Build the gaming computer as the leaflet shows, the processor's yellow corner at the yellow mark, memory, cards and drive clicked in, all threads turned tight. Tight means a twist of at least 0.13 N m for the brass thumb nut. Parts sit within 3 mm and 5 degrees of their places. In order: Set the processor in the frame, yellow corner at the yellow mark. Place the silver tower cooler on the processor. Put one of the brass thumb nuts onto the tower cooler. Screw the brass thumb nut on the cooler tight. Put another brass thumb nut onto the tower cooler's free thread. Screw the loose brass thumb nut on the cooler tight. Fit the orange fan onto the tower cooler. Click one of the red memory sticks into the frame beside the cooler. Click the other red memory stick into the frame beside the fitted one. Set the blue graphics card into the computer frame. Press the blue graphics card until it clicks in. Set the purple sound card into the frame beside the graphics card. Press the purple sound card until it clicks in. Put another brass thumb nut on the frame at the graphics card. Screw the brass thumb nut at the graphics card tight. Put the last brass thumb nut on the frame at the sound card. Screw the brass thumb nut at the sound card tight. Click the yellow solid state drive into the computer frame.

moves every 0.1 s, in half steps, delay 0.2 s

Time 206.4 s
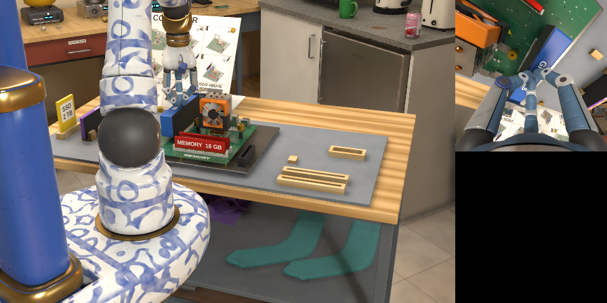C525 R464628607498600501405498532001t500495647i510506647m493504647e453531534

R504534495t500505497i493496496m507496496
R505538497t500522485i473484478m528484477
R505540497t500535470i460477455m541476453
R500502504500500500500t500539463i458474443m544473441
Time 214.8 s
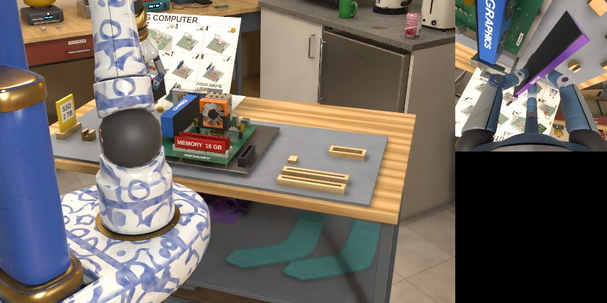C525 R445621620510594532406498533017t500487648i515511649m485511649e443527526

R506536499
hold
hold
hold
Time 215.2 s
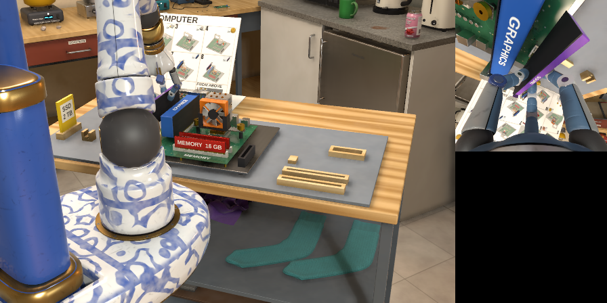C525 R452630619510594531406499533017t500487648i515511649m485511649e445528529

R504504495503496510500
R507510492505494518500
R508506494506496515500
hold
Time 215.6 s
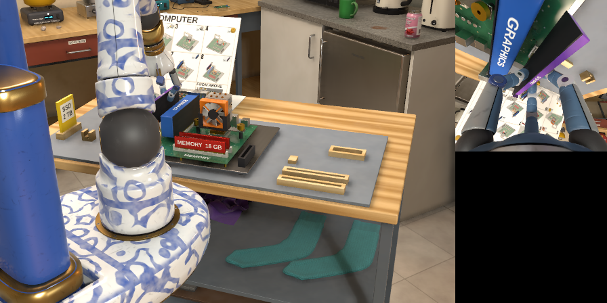C525 R453630619505594533405494532017t500488648i515511649m485511649e449528528

hold
hold
R500502500498500501500
R496506502
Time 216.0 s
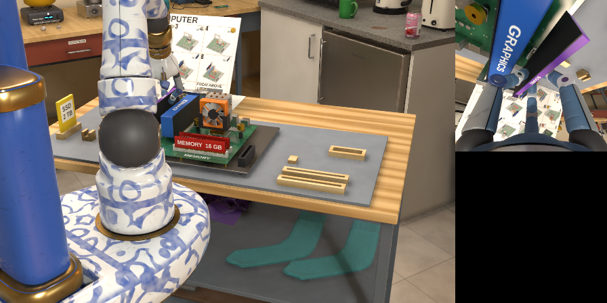C525 R453631618501594535405489531017t500488648i514511649m485511649e450527528

R496508502
R498508501
hold
hold
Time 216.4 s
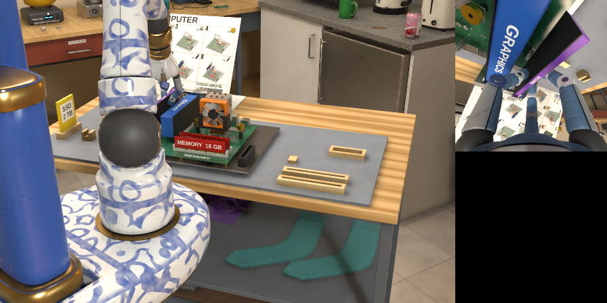C525 R453632619500594534405489531017t500488648i514511649m485511649e450528529

hold
R502500499
hold
R502500499
R502500499
R500502500
R500504500
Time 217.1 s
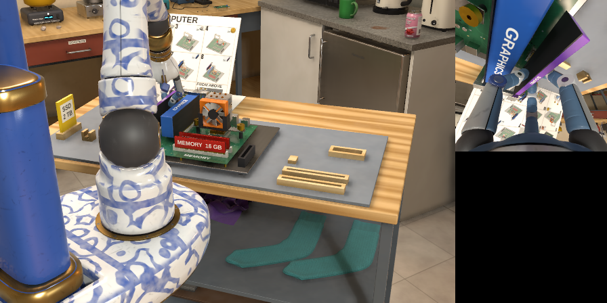C525 R453633619500594534405489531017t500488648i514511649m485511649e450528529

R500506500
R500506500
R500506500
R500508500
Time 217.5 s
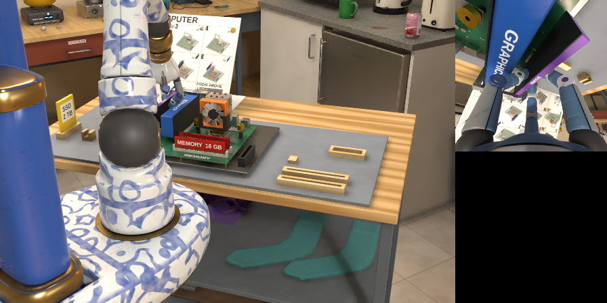C525 R453634619500594534405489531017t500488647i514511649m485511649e450529530

hold
R500500500
hold
hold
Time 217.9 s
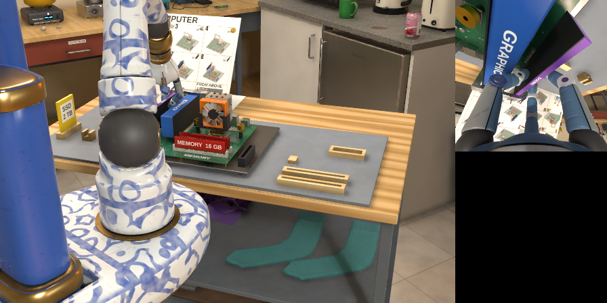C525 R453634619501594534405489531017t500488647i514511649m485511649e450529530

hold
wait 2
R500498500498500496500t500507496i498495498m503495498
R498498501496500493500t500503498i499498499m501498499
R498498501497500490500t500499500i500501500m499500500
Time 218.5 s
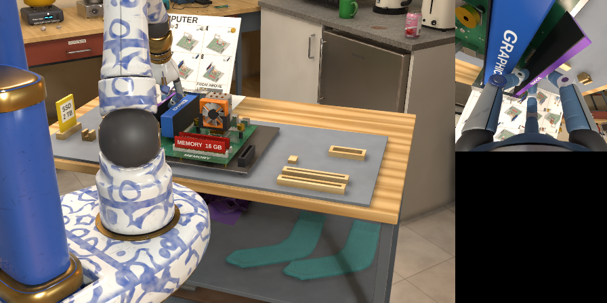C525 R453634619501594534405490531017t500488647i514511649m485511649e450529530

R498498501497500490500i501501500m499501500
Rt500499500i502501500m498501500
R500496500t500498500i503501500m497501500
R500484500497500499500t500495500i504501500m496502500
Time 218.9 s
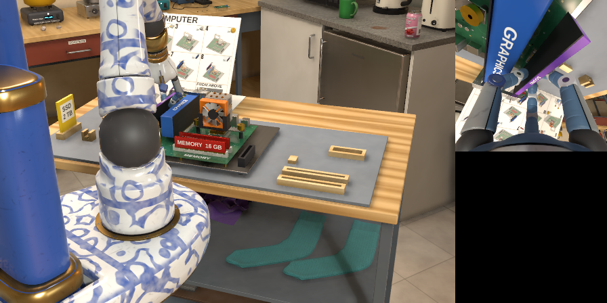C525 R453634619507595532405496531020t500486647i515513649m484512649e447529531

R500470500492500502500i503499499m497500499
R503468505476502506500t500497499i500497498m500498498
R505474509460504510500m502497498
R503484510458504511500i498498499
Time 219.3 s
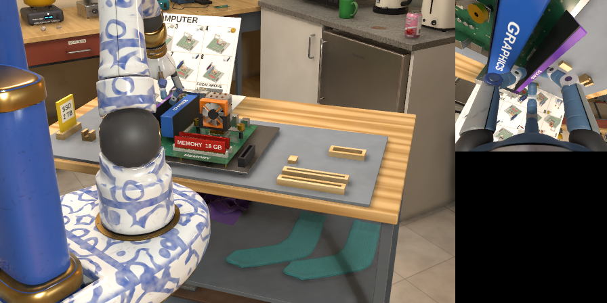C525 R453630619506596527405497531027t500481647i519513649m481513648e448530532

R501488506466502509500m501498499
R501494502480500506500i499499499
hold
hold
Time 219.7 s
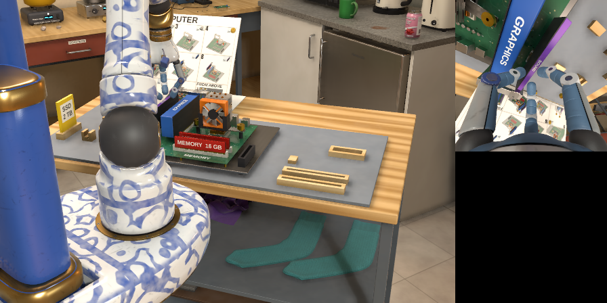C525 R453626620500600501406500533023t500481646i517510647m483510647e450538542

hold
Rt500503500i498498500m502499500
R497500499t500505500i496497500m504498500
R496500500m504498500
R496500500t500505500i496498500m504498500
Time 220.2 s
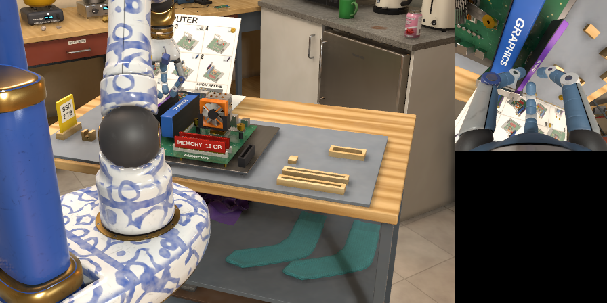C525 R453627620499600500406500533020t500482647i515509646m484509646e450538542

Rt500505500i496498500m504498500
R500504500t500505500i496498500m504497500
R500510500t500505500i496497500m504497500
R500512500t500505500i496497500m504497500
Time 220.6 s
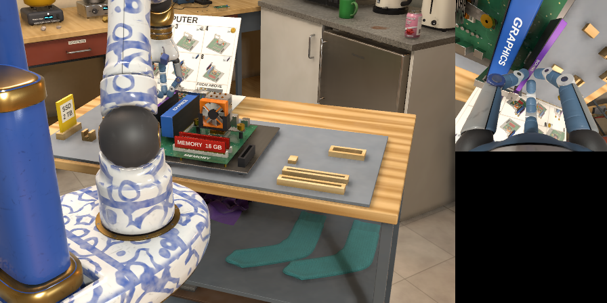C525 R452627620499600500406500533009t500489647i511506647m488507647e450538543

R501510497t500505500i496497500m505498500
R501510497t500501500i495497500m505498500
R499516498t500509495i490494494m510494494
R500520500t500525482i471483473m529484474
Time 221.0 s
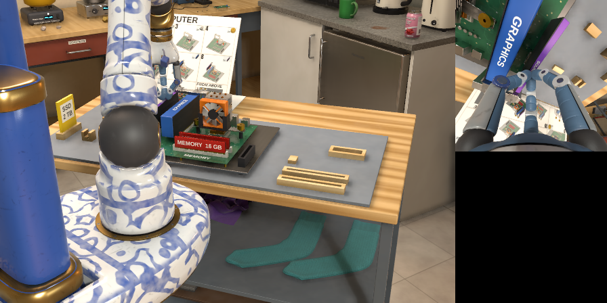C525 R452628620499600500406499533000t500493648i507504647m492504647e450538543

R502524499t500538467i459477450m540477451
R500526500t500539462i458475442m542476443
R498530501t500538464i459475444m541476445
R498534501
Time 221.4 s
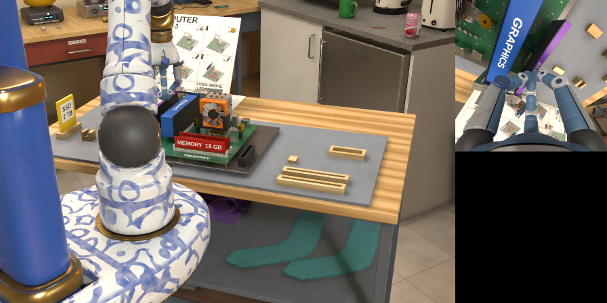C525 R453629619500600500406500533000t500495645i504504645m495503645e450538543

R498536501i459475445m541476446
R496532502
R500502504500500500500
R497502504498500501500
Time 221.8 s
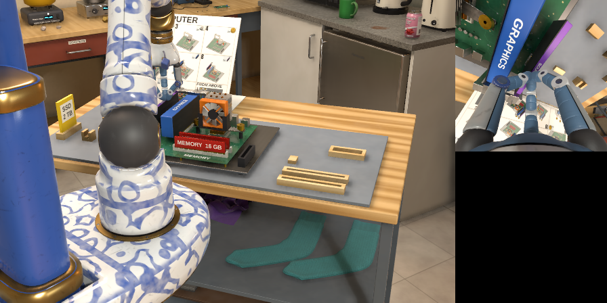C525 R453629619500600501406500533000t500495645i504503645m495503645e450538543

hold
hold
hold
hold
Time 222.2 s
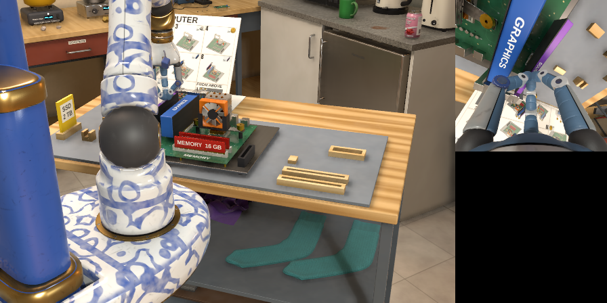C525 R453629620500600500406500533000t500495645i504503645m495503645e450539543

R498478496500508500500
R504452495504520500500t500530474i465479459m535480459
R519442493512550501500t500508492i486491487m514492487
R530450489517578502500t500486500i511505500m490506500
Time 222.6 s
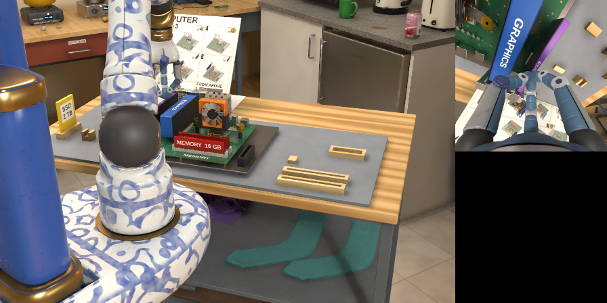C525 R453624619500600501408500540000t500495645i504503645m495503645e450536541

R536460488521594505500t500482502i516509502m485509502
R536466488523596509500
R536470488522594511500
R537470489523594513500
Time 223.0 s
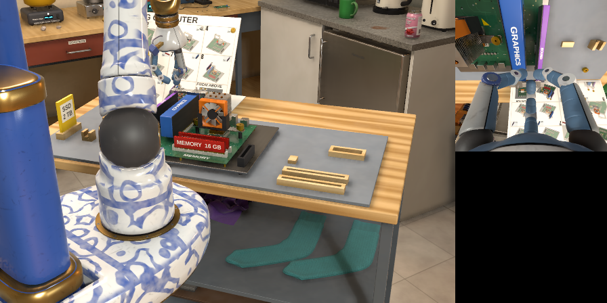C525 R459616618501599513442490581020t500481646i515508645m485508645e450531533

R537472489523594517500
R536474488523590522500e495478460
R530486489520576521500
R521500493515554515500
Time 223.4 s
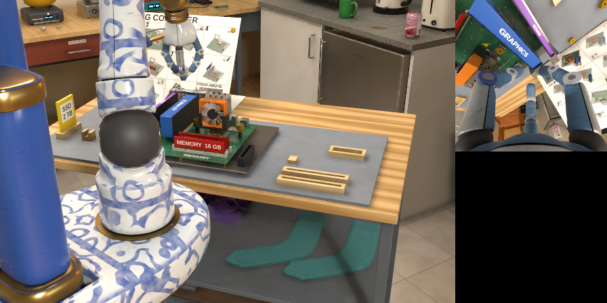C525 R468609616504596529516471594031t500476647i520512647m480511646e449524522

R512506496509530509500
hold
hold
R500500500
